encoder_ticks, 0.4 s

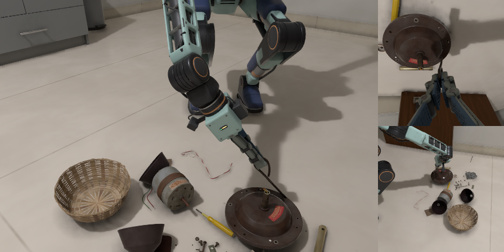R joints 43 112 53 45 -30 52 -108, 582 -43 184, 9 61 -79, -99 16 1, 5. Torso joints 6. Camera 1139 -259 636, -85 7 -53, 8 100 0
2540,3319,2656,2559,1703,2635,815,5,6

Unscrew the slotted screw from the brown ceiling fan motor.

2541,3321,2657,2564,1699,2630,803,0,6
